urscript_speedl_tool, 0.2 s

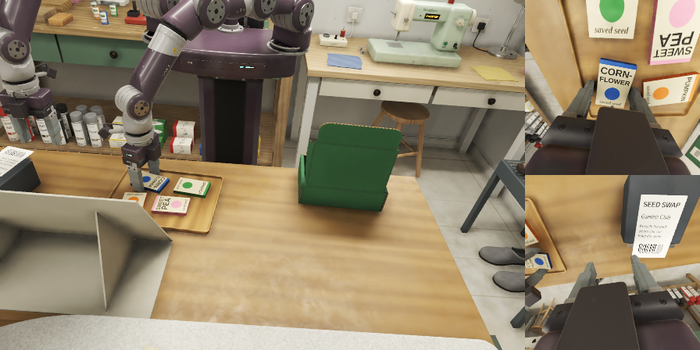R -504 521 755, 0 100 -1, -100 0 4, 65. L -265 634 755, 0 100 0, -31 0 -95, 66. Base. Camera 1473, 4 62 78, 100 -7 0

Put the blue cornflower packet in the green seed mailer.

speedl(in_tool([0.000, 0.000, 0.000, 0.00, 0.00, 0.00]), a=5) # right
rq_move(79) # right
speedl(in_tool([0.000, -0.001, 0.003, 0.01, 0.01, 0.00]), a=5) # left
rq_move(136) # left
set_base([0.000, 0.000, 0.00])
